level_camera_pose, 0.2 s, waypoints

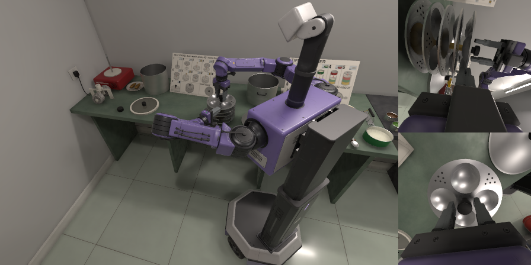R 94 702 1044, 0 100 0, 71 0 -70, 44. L 66 731 956, 67 1 74, 0 -100 0, 3. Base. Camera 871, -4 69 72, 100 6 0
R524675511500600500571500430044 L517683489567501574500400500003 B500500500

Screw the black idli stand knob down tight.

R524675511500600500598500519044 L517683489567500574500400500000
